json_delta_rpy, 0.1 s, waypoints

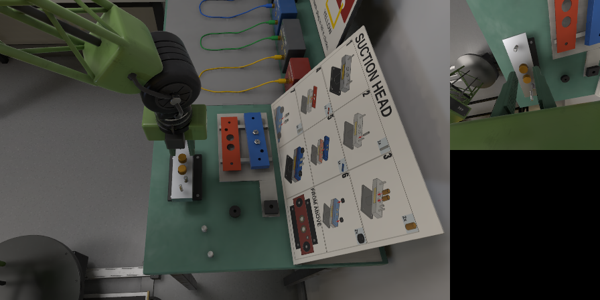R 741 46 101, 0 0 -100, 96 -27 0, 29. Base. Camera 726 -272 674, 16 45 -88, 95 -30 2

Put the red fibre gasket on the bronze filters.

{"arm": {"position": {"x": 69.2, "y": 20.3, "z": 0.0}, "rotation": {"roll": 0.3, "pitch": 0.4, "yaw": 0.4}}, "base": {"forward": 0.6, "left": -0.2, "turn_left": 0.0}}
